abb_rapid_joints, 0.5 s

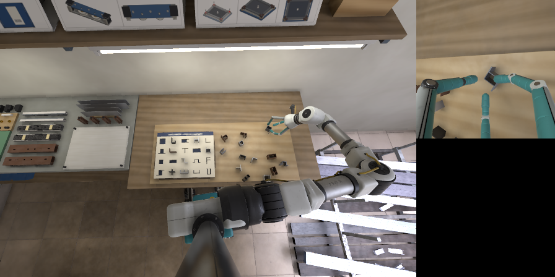R joints 1 88 -29 87 -65 49 -68, 455 -483 927, 27 32 -91, -58 -70 -42, 35, tips 0 -24 200, 21 12 200, -21 12 200. Torso joints 475. Base. Camera 30 -21 1975, 36 -4 -93, -14 -99 -1
MoveAbsJ [0.8,88.5,-29.1,87.5,-64.6,48.8,-67.5], vmax, fine, tool0;
g_MoveTo 35.2;
Set_thumb [0.0,-24.1,199.8];
Set_index [20.7,12.2,199.6];
Set_middle [-20.7,11.9,199.6];
Set_torso [475.5];
Set_base [0.0,0.0,0.0];

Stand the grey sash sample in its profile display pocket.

MoveAbsJ [28.2,70.4,-31.8,87.2,-106.3,85.7,-43.1], vmax, fine, tool0;
g_MoveTo 35.6;
Set_index [21.0,12.4,199.6];
Set_middle [-21.0,12.0,199.6];
Set_base [0.0,-0.2,0.0];
